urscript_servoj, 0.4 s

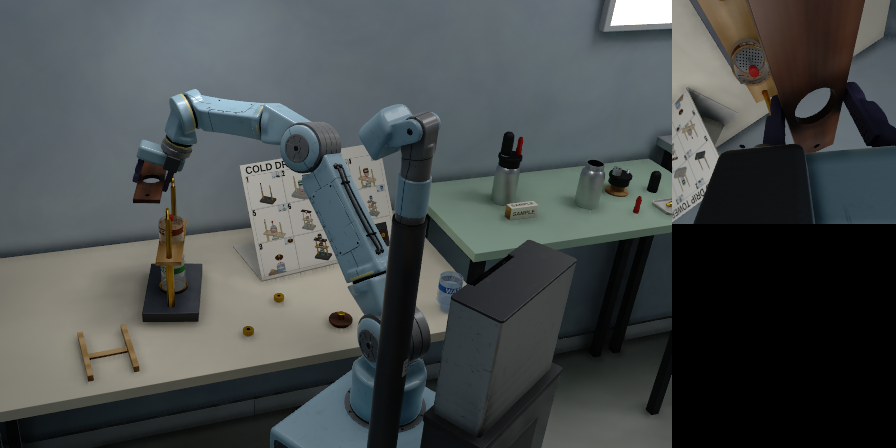R joints 14 40 24 62 -25 78 -153, 712 26 305, 24 23 -94, 66 67 33, 57. Torso joints 417. Base. Camera -627 1089 1159, 54 -69 -49, -76 -64 6
servoj([0.2409, 0.6922, 0.4259, 1.0819, -0.4385, 1.3598, -2.6699])
rq_move(54)
set_torso([0.417])
set_base([0.000, 0.000, 0.0000])

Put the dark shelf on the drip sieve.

servoj([0.3079, 0.6250, 0.4462, 1.2216, -0.3971, 1.2921, -2.6864])
rq_move(89)
set_base([0.000, 0.000, 0.0001])
